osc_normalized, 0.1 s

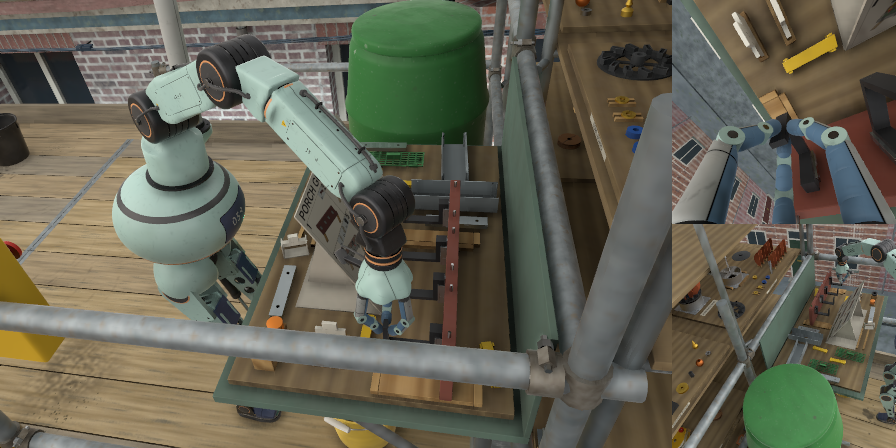R 529 -391 154, -1 -8 -100, 86 51 -5, 10, tips 0 -13 146, 11 6 146, -12 7 146. Base. Camera 622 -947 879, -21 73 -65, 98 18 -11

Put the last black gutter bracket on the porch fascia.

[0.000, 0.000, 0.000, 0.000, 0.000, 0.000, 0.35, 0.000, -0.082, 0.002, 0.068, 0.038, 0.005, -0.068, 0.041, 0.005, 0.000, 0.000, 0.000]
